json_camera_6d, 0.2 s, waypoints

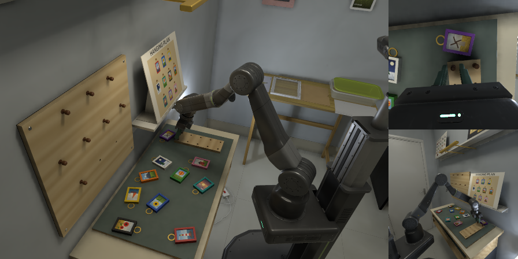R -84 27 1476, -33 71 63, 31 -55 78, 29. Base. Camera 953, 6 -81 -59
{"arm": {"position": [-0.084, 0.027, 1.476], "rotation": [-0.891, -0.453, 0.035, 0.308, -0.546, 0.780], "gripper": 0.029}, "base": [0.000, 0.000, 0.000]}

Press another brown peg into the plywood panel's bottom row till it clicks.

{"arm": {"position": [-0.086, 0.037, 1.483], "rotation": [-0.893, -0.447, 0.039, 0.308, -0.546, 0.779], "gripper": 0.029}, "base": [0.000, 0.000, 0.000]}
